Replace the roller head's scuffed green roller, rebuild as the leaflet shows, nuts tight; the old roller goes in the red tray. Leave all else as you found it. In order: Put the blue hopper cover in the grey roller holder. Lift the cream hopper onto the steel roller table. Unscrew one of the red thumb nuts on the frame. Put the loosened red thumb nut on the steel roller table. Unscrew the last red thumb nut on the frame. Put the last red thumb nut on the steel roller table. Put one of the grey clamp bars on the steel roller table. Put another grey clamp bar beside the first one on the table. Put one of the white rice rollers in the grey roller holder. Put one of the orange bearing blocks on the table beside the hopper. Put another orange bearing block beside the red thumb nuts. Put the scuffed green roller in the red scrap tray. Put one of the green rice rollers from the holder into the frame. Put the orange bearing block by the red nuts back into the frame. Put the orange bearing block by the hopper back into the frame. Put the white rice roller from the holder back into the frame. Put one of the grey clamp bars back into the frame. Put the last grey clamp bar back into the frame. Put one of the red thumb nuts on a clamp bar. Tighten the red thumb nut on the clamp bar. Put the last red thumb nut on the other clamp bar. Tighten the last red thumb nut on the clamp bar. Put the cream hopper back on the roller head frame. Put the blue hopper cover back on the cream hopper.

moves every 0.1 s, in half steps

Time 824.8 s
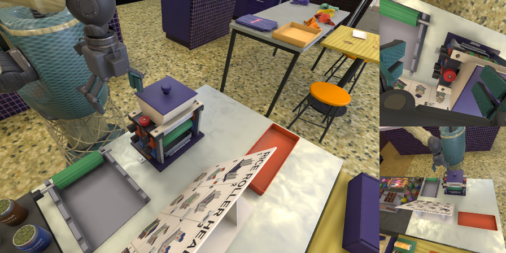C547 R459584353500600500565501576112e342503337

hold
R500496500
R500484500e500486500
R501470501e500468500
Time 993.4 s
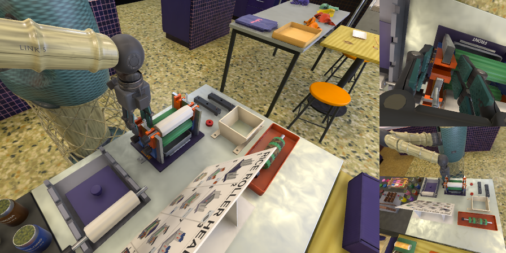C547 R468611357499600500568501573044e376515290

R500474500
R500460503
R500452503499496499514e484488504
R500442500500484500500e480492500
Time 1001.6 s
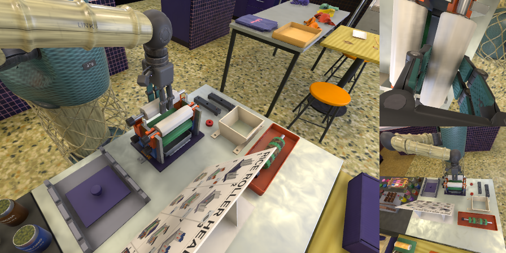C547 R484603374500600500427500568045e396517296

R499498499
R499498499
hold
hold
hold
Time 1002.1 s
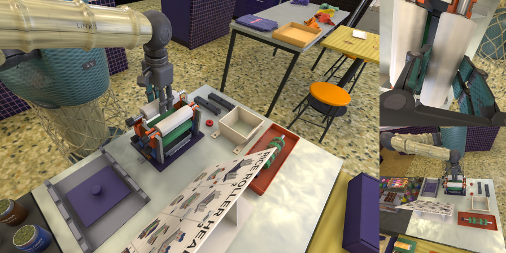C547 R484603373500600500427500568045e396517296

R501504501
R501512501
R500522503
R500526503
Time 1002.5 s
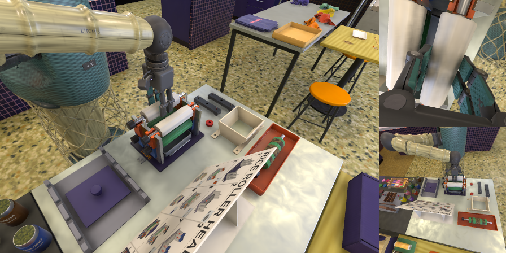C547 R484607373500600500427500568045e397518296

R500524500
R500518500
R499508501
hold
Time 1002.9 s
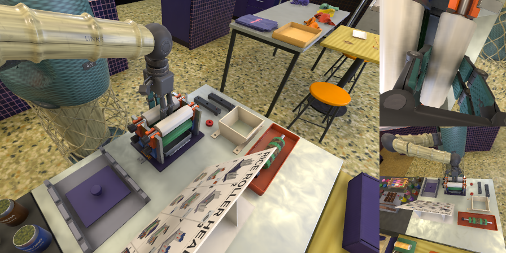C547 R484610373500600500427500568045e398519296

R500498500
hold
R500500500500500500510
R500500500500498500507
hold
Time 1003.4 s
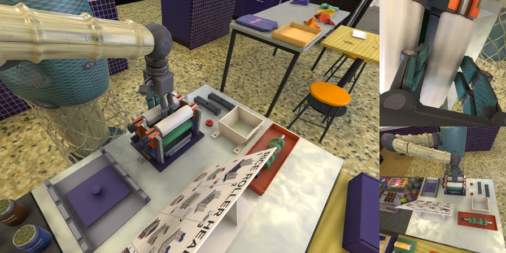C547 R484610373500600500426500568054e398519296

hold
hold
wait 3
R500500503
hold
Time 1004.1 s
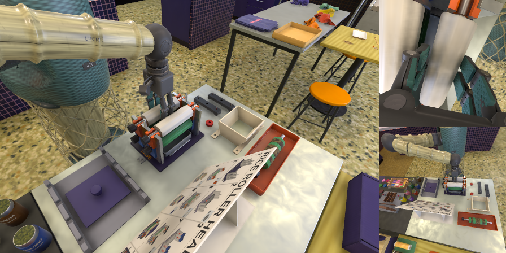C547 R484610373500600500426500568052e398519296

hold
hold
R501486501e497502497
R501470501
R500456500
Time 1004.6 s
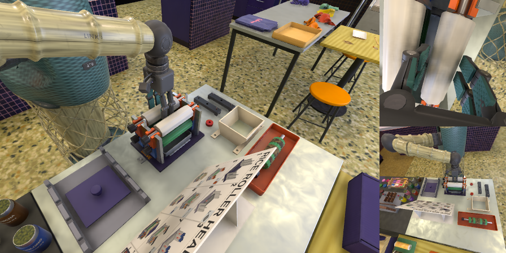C547 R484608374500600500426500568052e398519296

R501448504501504499492
R514448512501516496500e497478511
R529452522501528496500e511476520
R546464536504534496500e529474530
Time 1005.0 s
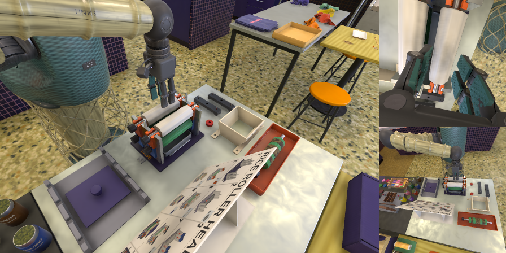C547 R486598375502600500432501573044e397514298

R556474544506534494500e542476538
R561482547504534493500e549476542
R563490548503536494500e551478545
R563494551503536494500e551480548
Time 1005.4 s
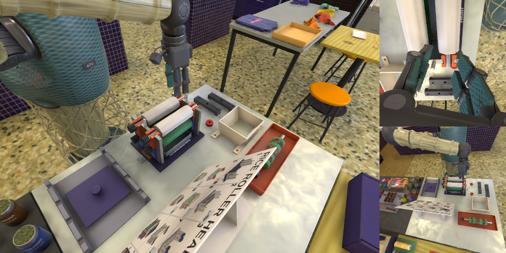C547 R498593384506600503453500588044e407508307

R563496551503536492500e550482549
R563498548502536490500e548482550
R560504545500534492500e550482552
R557522545500534492500e550486555
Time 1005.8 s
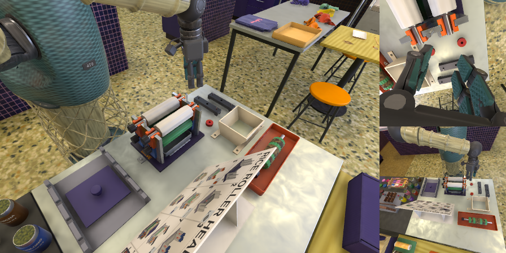C547 R513592396512599501482501598044e418505318

R556536544500536492500e553490558
R553544541499536493500e553494560
R552544539497534491500e552494563
R550546538497534491500e551498565
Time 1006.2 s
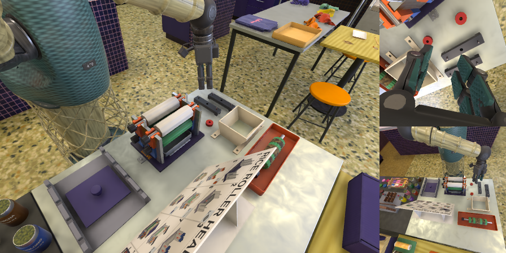C547 R525601405517599496508502600044e430503332

R552544539497534491500e552500566
R552544539497536491500e552504569
R552544539497536491500
R552546539497534491500
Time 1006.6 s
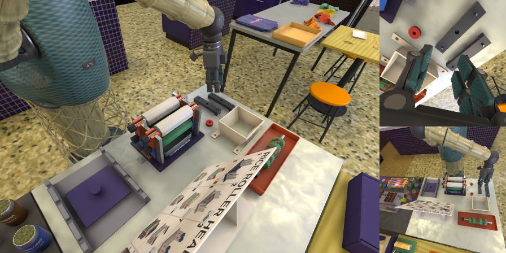C547 R536611413520597490535503594044e442504347

R552544539497534491500
R550546538497536491500e548520576
R547546535497534491500e545526570
R538548528497532491500e540524564
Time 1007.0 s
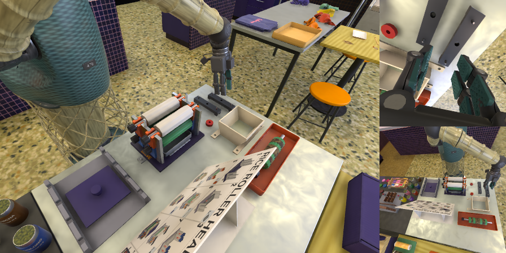C547 R546619421522596483555502583044e452508364

R524546519499528493500
R511528509499516496500
R503508503
hold
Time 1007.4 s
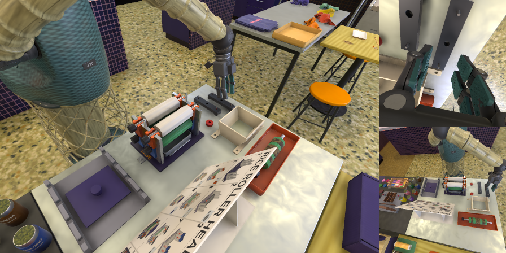C547 R550627425522595478568501573044e456511371

hold
R500530500
R499556499
R500552500e514526503
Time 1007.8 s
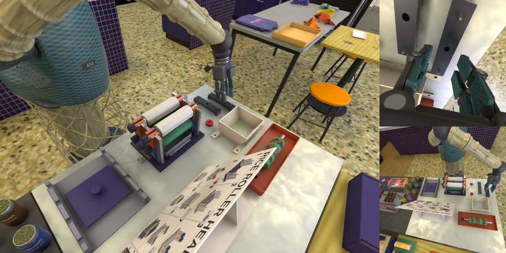C547 R550633424522595478568501573044e458513372

R500530500e510518499
R499512499501502499500
hold
R499500501500500500500
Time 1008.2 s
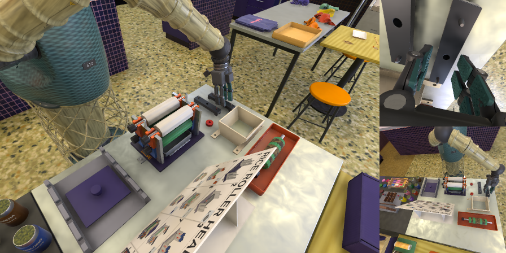C547 R550637424523595479569500573044e459516372

R500498503500500500460
R500498500500500500460
R500500500500500500460
R500500500500500500470
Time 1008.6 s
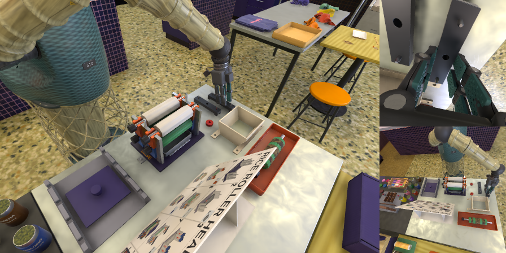C547 R550637424522595479569500573029e459515372

hold
hold
R500492500
R497480497
R486456486
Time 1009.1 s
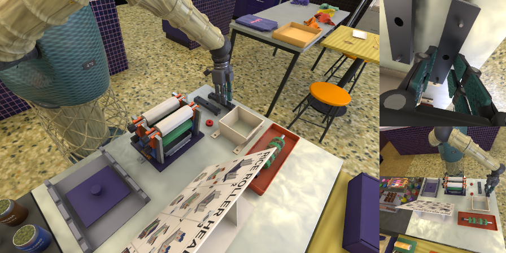C547 R550635424522595479569500573029e459514372

R469434471e461454465
R454424458e449446449
R446426447e440442444
R442430442e436444442
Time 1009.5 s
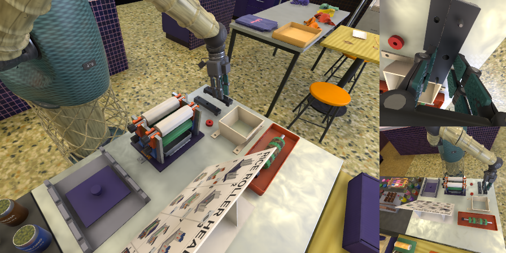C547 R543622417523595479568500573029e448503363

R442432442e433448442
R442430442e430450445
R442428442e428452445
R442430442e425458445
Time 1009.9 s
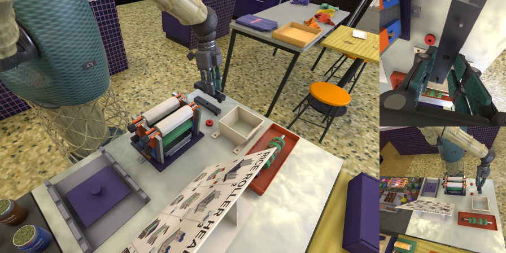C547 R531608405523595479568500573029e433492351

R442430439e420462446
R440434441e419466447
R438438438e418470446
R433456434e416478445
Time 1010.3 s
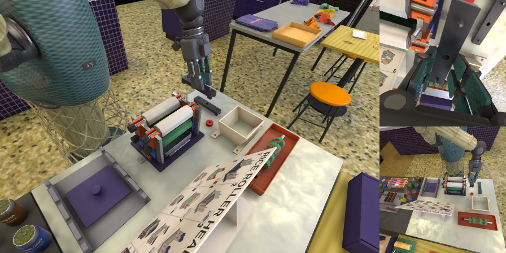C547 R517592390523595479568500573029e415484339

R428476428e416486442
R425488425e416492442
R425488422e413496442
R425488425e411502442
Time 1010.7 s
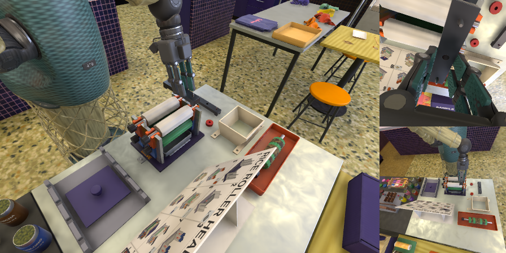C547 R501588374523595479568500573029e397482326

R424488423499500501500e408506444
R424490423e406510446
R425492425500500503500e405514447
R431504431e415520452
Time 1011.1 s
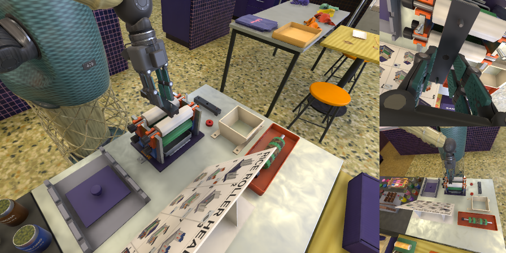C547 R485586358523595479568500573029e376484314

R439518439e430524459
R464526462e465518475
R488528487e496510490
R501520501499500501500e510502499
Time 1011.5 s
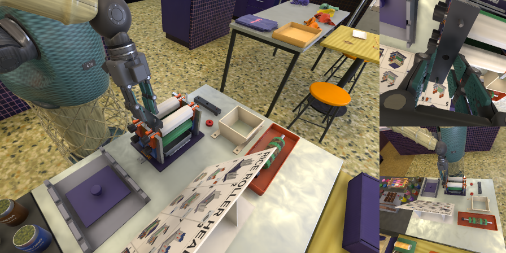C547 R477591349522595479568500573029e367488308

R501512504
hold
hold
hold
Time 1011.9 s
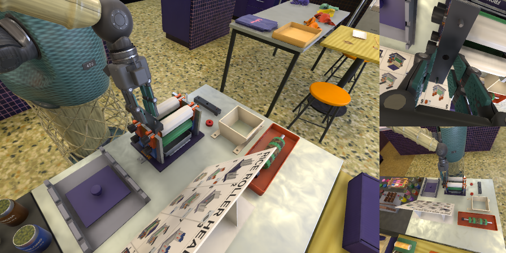C547 R477592349522595478568501573029e368488308

hold
hold
R499502501
R499506501499500499500
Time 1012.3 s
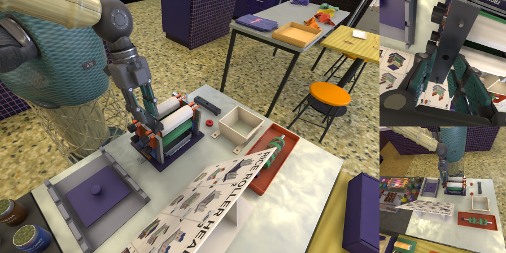C547 R477593349522595478568501573029e368488308

R501510501
R501510501
R500512500
R499512501
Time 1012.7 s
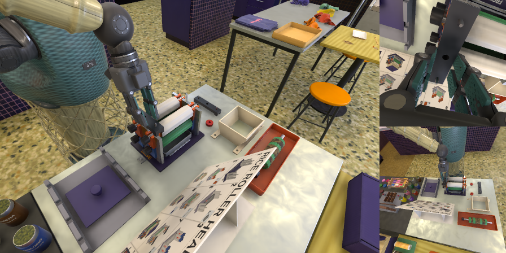C547 R477595349523595478568501573029e369488308

hold
hold
R500500500
R500500500
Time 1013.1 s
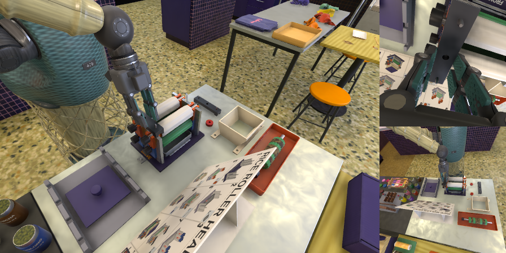C547 R477596349523595478568501573029e370488308

hold
hold
R500516503e507508493
R500532500
R500530500
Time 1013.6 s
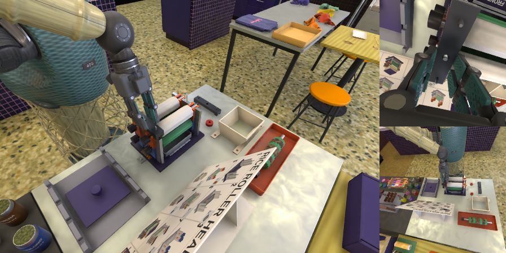C547 R477600349523595478568501573029e372489307

R500518500500500500514
R500506503
R500502503
hold
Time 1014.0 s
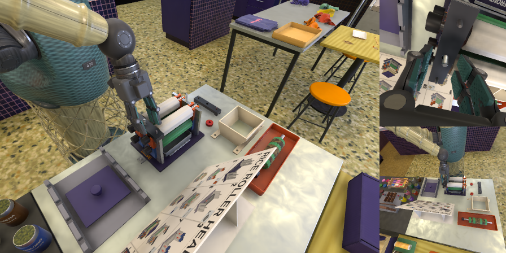C547 R477602349523595478568501573043e373490307

R500500500
hold
hold
R500488500
R500476500
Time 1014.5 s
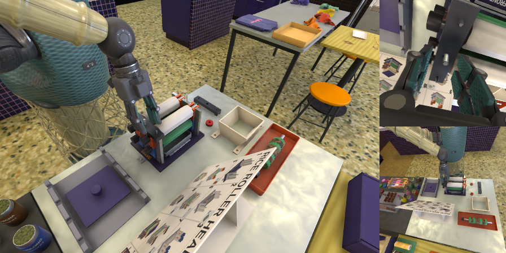C547 R477601349523595478568501573043e372489307

R500464503e480494500
R504456507e484492504
R528458532e518482522
R553466560e557474542
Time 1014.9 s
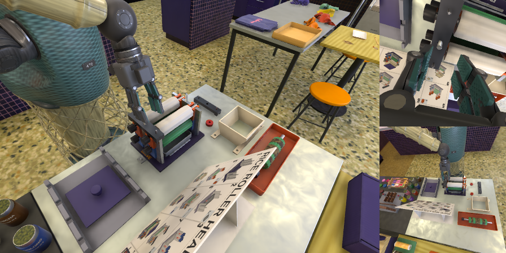C547 R480592353523595478568501573043e372487309

R568482582e585474554
R573494588e595478559
R573500588e598484561
R572502586e592492561
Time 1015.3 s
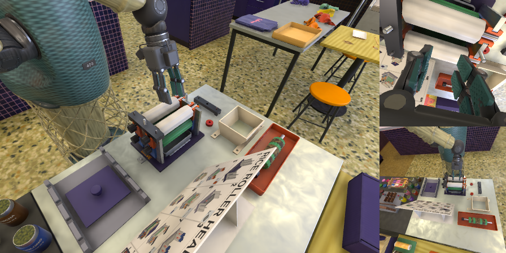C547 R496591372522595477568501573043e391482322

R573500588501500499500e588496563
R573502588e586500564
R573508585e585506565
R569522581e584514564
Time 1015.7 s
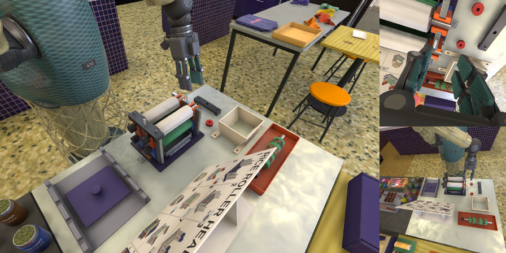C547 R509592389522595478568501573043e411482337

R562546573e584524558
R554570565e582532554
R551582559e582540554
R550584558e580544554
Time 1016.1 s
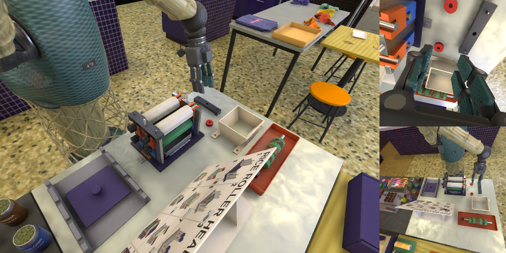C547 R523607405522595478568501573043e429489350

R550584558e578548555
R547582555e574550554
R537574542e560546542
R525562526
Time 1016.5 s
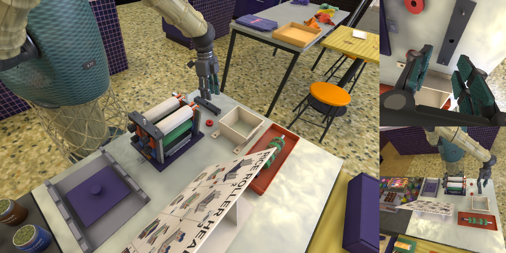C547 R532624416522595478568501573043e445499361

R510536510
R501512501
hold
hold
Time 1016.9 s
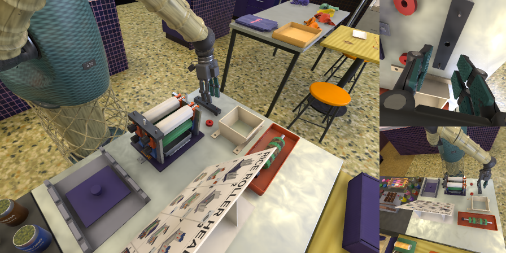C547 R533627417523595478568500573043e447501363

hold
R500500500
R500516500
R500544500501500501500
R501554501e523532503
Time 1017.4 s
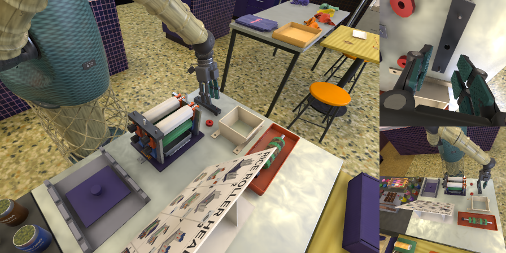C547 R533631417522595479568500573043e449503364

R501540501
R500520500
hold
hold
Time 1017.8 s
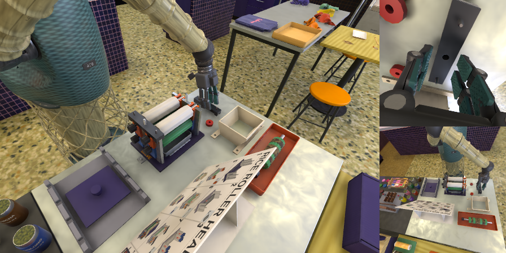C547 R533637417522595479568500573043e451507364

R500500500500500500460
R500500500500500500460
R499500501500500500460
R500500500500500500470
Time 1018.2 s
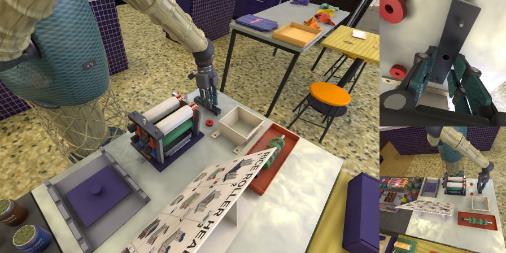C547 R533637417522595479568500573029e451507364

hold
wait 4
R500492500
R497480497
R489452488e476474481
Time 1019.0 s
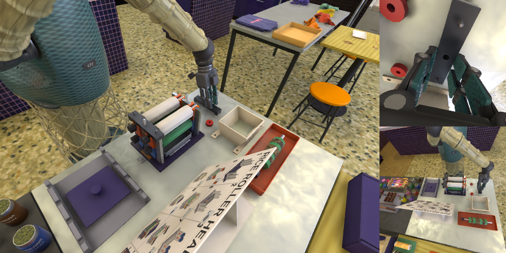C547 R533635416522595479568500573029e450506364

R479428476e460460467
R468414461e444452456
R464414451e434450452
R461414448e429452449
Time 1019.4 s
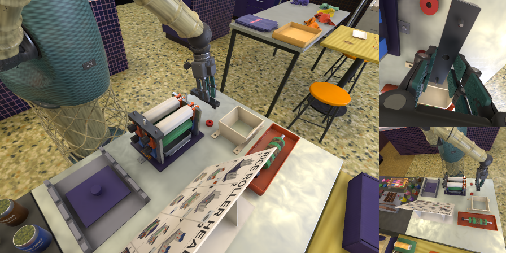C547 R527618409523595479568500573029e439496355

R460414447e429456449
R460414447499500501500e427460450
R460414447e425462450
R459418443e422466450
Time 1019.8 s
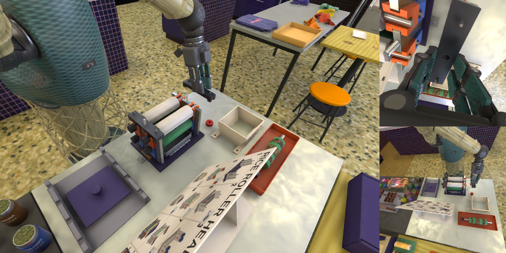C547 R519600397523595479568500573029e423486344

R456426440e422472450
R455448438e426482452
R456472443e439490456
R472502463
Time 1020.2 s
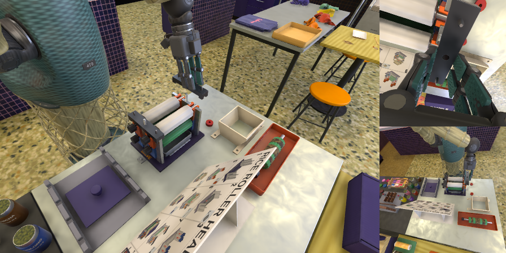C547 R509589384522595479568500573029e407482333

R490518487
R501520501
R503512503
hold
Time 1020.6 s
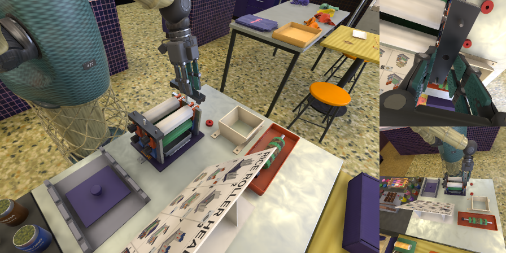C547 R508592383522595478568501573029e407483333

hold
hold
hold
hold
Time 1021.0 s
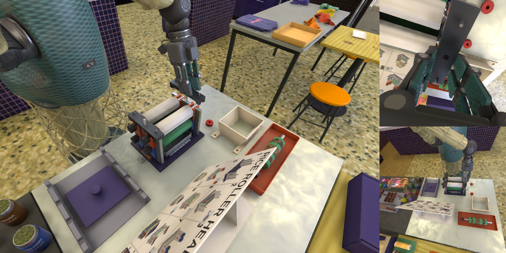C547 R508592382522595478568501573029e407483333

R499502501
R499508501500500497500
R499512501
R499512501
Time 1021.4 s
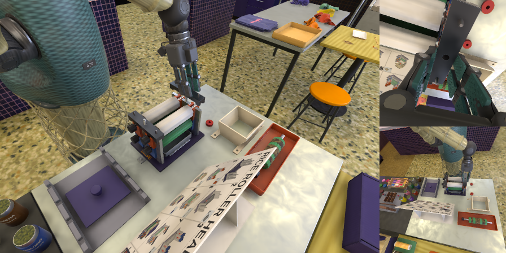C547 R508594383523595478568500573029e408483333

R500512500e506510494
R500512500e506510494
hold
hold
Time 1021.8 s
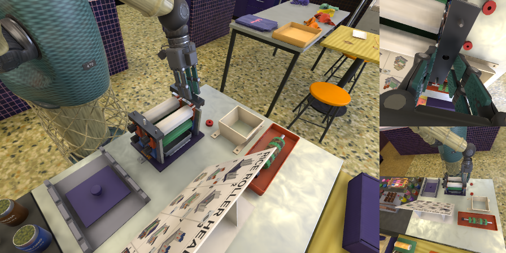C547 R508596382523595478568500573029e409484333

hold
R500518500
R500534500
R501530501
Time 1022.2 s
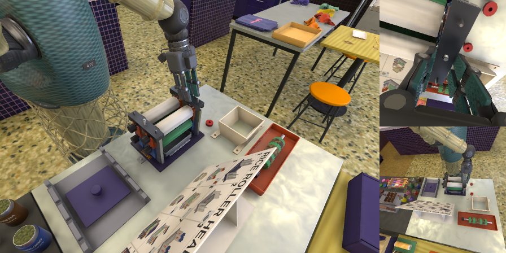C547 R508599383523595478568500573029e410485333

R500516503500500500514
R499506501
hold
hold
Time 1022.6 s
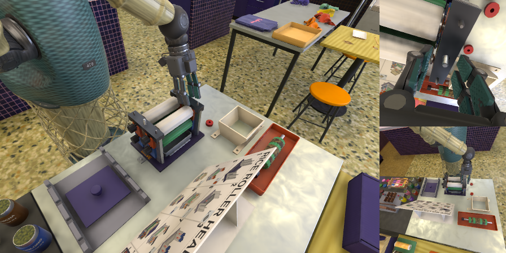C547 R508603383523595478568500573044e412485333

hold
hold
R499490501
R499478501e490498493
R500464500
